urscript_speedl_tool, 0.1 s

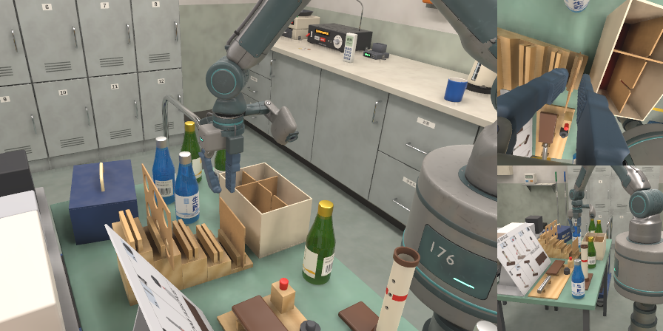R -32 461 782, 0 100 -1, 89 0 45, 20. Base. Camera 628, 1 46 89, 100 -3 0

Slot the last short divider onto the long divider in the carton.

speedl(in_tool([-0.001, 0.003, 0.018, 0.00, 0.00, 0.00]), a=5)
rq_move(198)
set_base([0.000, 0.000, 0.00])
